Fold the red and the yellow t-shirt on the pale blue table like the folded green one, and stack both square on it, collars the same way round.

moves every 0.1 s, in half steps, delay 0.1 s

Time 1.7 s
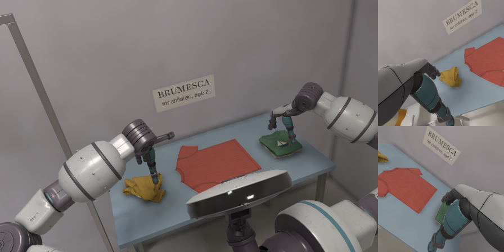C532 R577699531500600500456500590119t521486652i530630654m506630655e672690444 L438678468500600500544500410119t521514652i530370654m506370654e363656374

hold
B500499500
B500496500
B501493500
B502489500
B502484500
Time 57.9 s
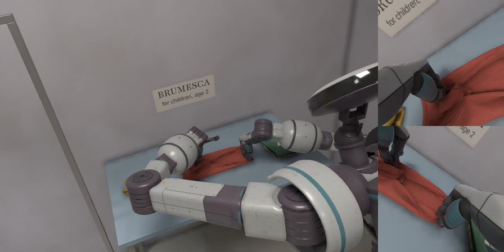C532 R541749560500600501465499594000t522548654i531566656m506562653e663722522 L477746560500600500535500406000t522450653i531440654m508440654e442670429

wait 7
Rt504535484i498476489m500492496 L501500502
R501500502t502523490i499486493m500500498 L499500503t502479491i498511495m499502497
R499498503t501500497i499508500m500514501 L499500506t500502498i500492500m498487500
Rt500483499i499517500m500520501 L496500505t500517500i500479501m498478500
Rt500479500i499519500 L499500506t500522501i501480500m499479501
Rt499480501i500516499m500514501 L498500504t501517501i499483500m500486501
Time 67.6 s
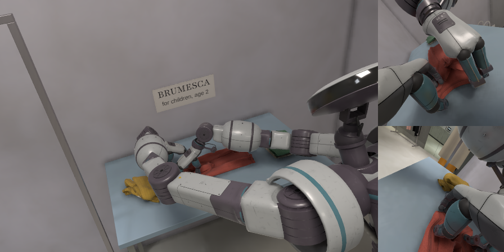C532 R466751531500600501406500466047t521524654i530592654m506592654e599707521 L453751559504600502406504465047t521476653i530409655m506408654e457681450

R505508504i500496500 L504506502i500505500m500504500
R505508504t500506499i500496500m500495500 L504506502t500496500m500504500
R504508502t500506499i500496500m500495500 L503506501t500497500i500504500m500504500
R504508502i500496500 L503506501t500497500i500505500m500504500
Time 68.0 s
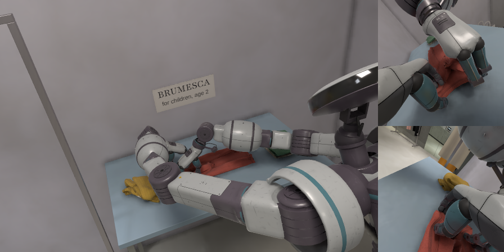C532 R467751532500600501406501466037t521529653i530586654m506586654e600707522 L454751560504600502406504465037t521471653i530414655m506413654e457681450

R504506502t500504500i500496500m500495500 L504506502t500497500i500505500
R505506504i500496500m500495500 L504506502t500497500i500505500m500504501
R505506504t500504500i500496500m500495500 L504506502t500496500i500505500m500504501
R505506504t500504500i500496500m500495500 L504506502t500496500i500505500m500504501
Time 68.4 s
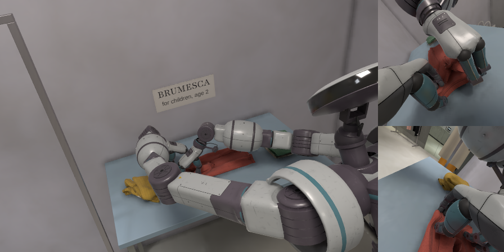C532 R468751532500600501406500466028t521533653i530582654m506580654e601708522 L455750560504600502406504465029t522467653i530419655m506418654e457681450

R505506504t500504500i500496500m500495500 Lt500496500i500505500m500505500
R505506504t500504500i500496500m500495500 L503508501t500496500i500506500m500505500
R507508503t500504500i500496500m500495500 L504508502t500496500i500506500m500505500
Rt500504500i500495500m500495500 Lt500496500i500506500m500505500
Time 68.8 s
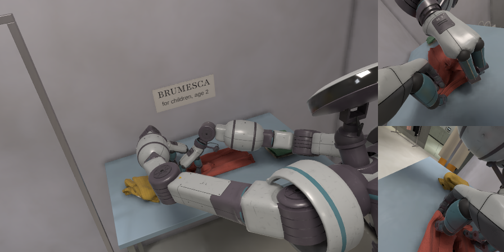C532 R469751533500600500406500466018t521537653i530577655m506575655e602708522 L457750561504600502406504465018t522462653i530425655m506424654e457682450

R504506502t500504500i500495500m500495500 L501508502t500496500i500506500m500505500
R505506504t500504500i500495500m500494500 L501508502t499496500i500506500m500505500
R505508504t500504500i500495500m500494499 L504508502t499496500i500507499m500505500e499494503
R505508504t500504500i500495500m500494499 Lt500495500i500507499m500505500
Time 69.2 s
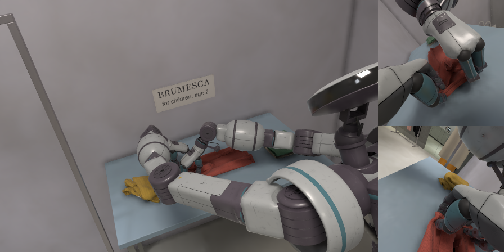C532 R470751533500600500406500466008t521541653i530571655m506569655e603708523 L458750561504600502406504465008t521459653i530431655m506429654e457681450

R505508504t500504500i500495500m500494499 L501508502t500495500i500507499m500505500
R504508502t500505500i500494500m500494500 Lt500494500i500506500m500505500
Rt500505500i500494500m500494500 Lt500494500i500506499m500505500
Rt500506500i500493499m500494499 Lt500492499m500505500
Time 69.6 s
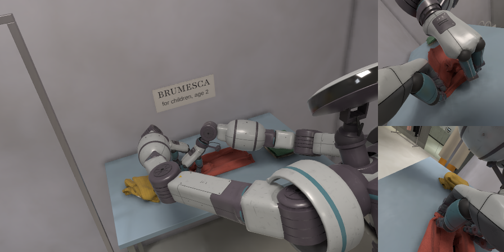C532 R470751533500600500406500466002t521544654i530566656m506565656e604708523 L458750561504600502406504465001t521456654i530436655m506434655e457681450

Rt501506498m500496498 Lt500496499i500503499m500503500
Rt502520494i499486495m501491496 Lt501485496i499509497m500504498
Rt504532487i499478490m501487493 Lt502473490i498517493m500508495
Rt505537485i498475489m501485493 Lt504463484i498525489m501512494
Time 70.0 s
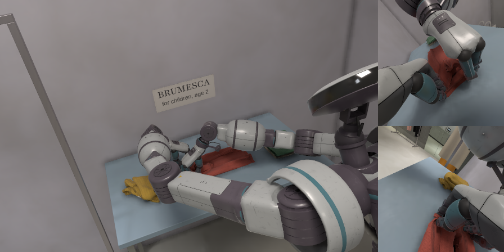C532 R470751533500600500406500465000t521544654i529564655m505564656e604708523 L458750561504600502406504465000t521454654i529437655m506436655e457681450

Lm501511494
hold
Lt505464484
Rt504537484
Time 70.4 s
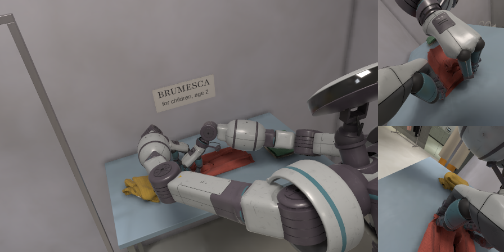C532 R470751533500600501406500465000t521545654i531562655m503561655e604708523 L458750561503600501406504465000t520452653i530443653m505437654e457681450

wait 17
R501508502
R501502502 L498502501
R504494502 L501494502
R507482503 L504482502
R509468503 L508470505
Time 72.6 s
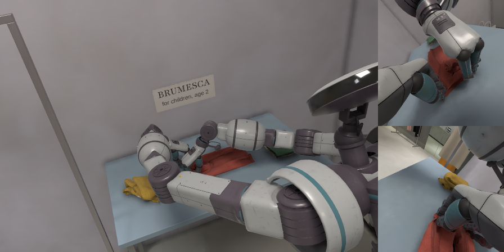C532 R471750534500600500406500466000t521545654i531562655m503560655e604708523 L458749561503600501406504465000t520451653i530442653m505437654e457680449

R514458503 L513458506
R518454505 L516456506
R519458507 L519460507
R519464507 L520466509
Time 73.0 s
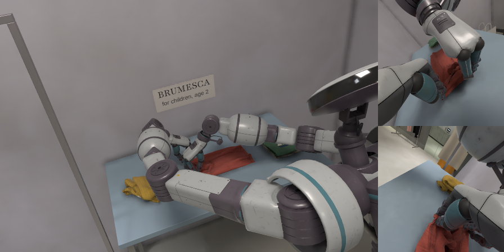C532 R474741535499600501406500466000t521545654i531562655m503560655e607705526 L461740562503600501406503465000t519451653i530442653m505437654e455677449

R518478505 L517476508
R512484504 L510484505
hold
hold
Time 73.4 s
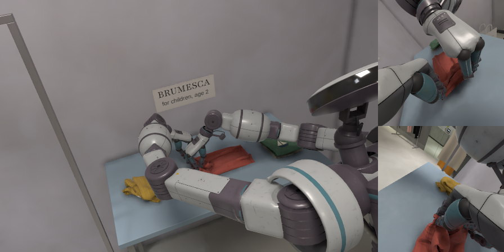C532 R477737536500600500406500466000t521545654i531562655m503560655e609704527 L464736564503600501406503465000t519451653i530442653m505437654e455675449

R500500500 L500502500
hold
hold
L500500500
R502498499 L501498502e498490501
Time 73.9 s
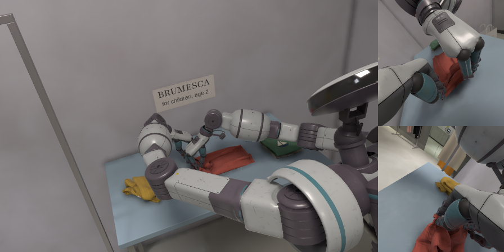C532 R477737536500600500406500466000t521545654i531562655m503560655e609704527 L464736564503600501406504465000t519451653i530442653m505437654e455675449

R506494501e506492506 L504494502
R511488502 L510486505
R516480506 L519478507499500503500
R523478506 L527474509
